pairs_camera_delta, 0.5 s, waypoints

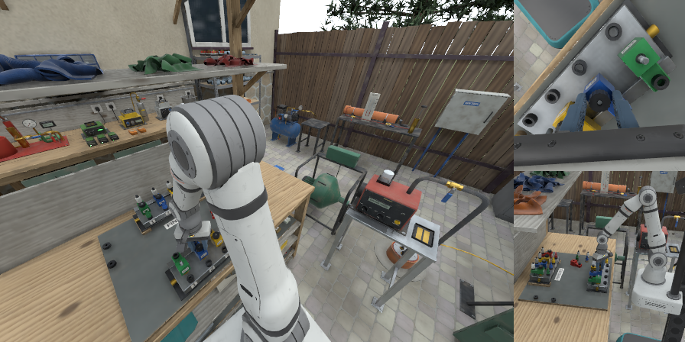R -216 285 647, 0 81 58, -99 6 -8, 35. Base. Camera 728, 0 -81 -58

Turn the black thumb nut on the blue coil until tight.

position x=+0 y=+0 z=+0 rotation rx=-0.1 ry=-20.8 rz=-15.0 grip=-17 | base forward=+0 left=+0 turn_left=+0.0
